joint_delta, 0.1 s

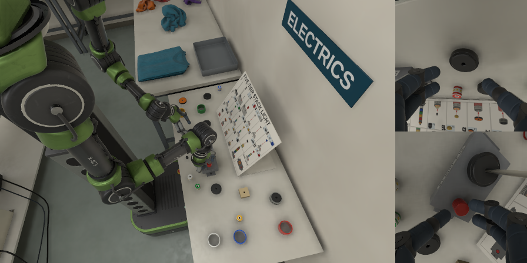R joints -24 -14 102 -8 -110 -18, 341 -109 76, 22 18 -96, 72 63 28, 25, tips 0 -22 144, 12 18 146, -12 21 147. L joints -55 -33 106 -45 -81 -30, 283 126 61, 44 -21 -87, 30 95 -8, 55, tips 0 36 146, 12 -35 146, -12 -35 146. Torso joints 740. Base. Camera 301 -519 947, 3 56 -83, 98 -18 -9

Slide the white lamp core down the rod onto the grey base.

R465470527430507458508t500496500i500506500m500504499 L500500500500500500501t500500500i500501500m500501500 B500500500
